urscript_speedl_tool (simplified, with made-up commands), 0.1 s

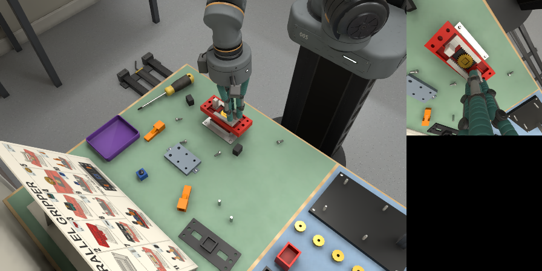R 56 717 571, 9 99 -9, 67 0 74, 15. Base. Camera 809, -3 82 57, 100 3 0

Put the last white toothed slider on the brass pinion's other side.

speedl(in_tool([-0.009, 0.000, 0.019, 0.00, 0.29, 0.00]), a=5)
rq_move(236)
set_base([0.000, 0.000, 0.00])
